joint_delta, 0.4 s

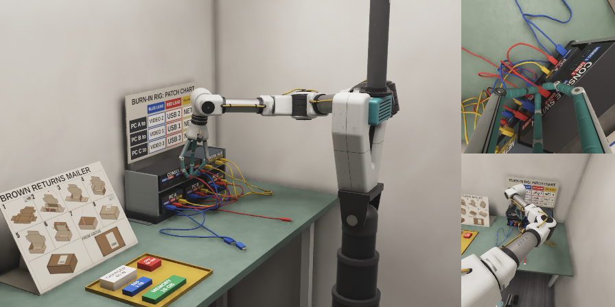R joints 77 33 -77 81 72 -86 36, 723 -200 148, 17 2 -99, 97 16 17, 9, tips 0 -6 198, 15 8 200, -9 5 201. Torso joints 419. Base. Camera -510 1583 781, 50 -83 -25, -86 -51 0

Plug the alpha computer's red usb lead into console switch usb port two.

R501499501499499503499513t500495500i511508499m501504498 B500500500
